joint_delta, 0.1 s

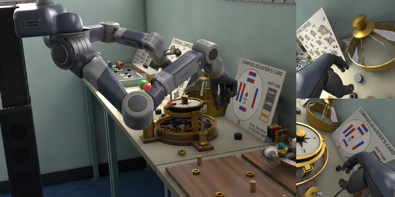R joints 49 60 -56 83 64 -80 -19, 573 -250 150, 0 -1 -100, 81 58 0, 21, tips 15 29 124, 23 65 126, 6 65 125, -10 40 66, -22 39 60. L joints 34 86 -96 95 50 -93 104, 541 185 126, -1 0 -100, -75 -66 0, 42, tips 15 -18 125, 24 -75 126, 6 -75 126, -10 -40 66, -21 -40 59. Torso joints 613. Base. Camera -53 -1599 588, 25 93 -26, 96 -28 -6

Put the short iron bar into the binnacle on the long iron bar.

R500499500501500500500499t500500500i500500500r500500500l500500500 L496446453451451539539501t499500500i500499500r500500500l500500500 B500500500
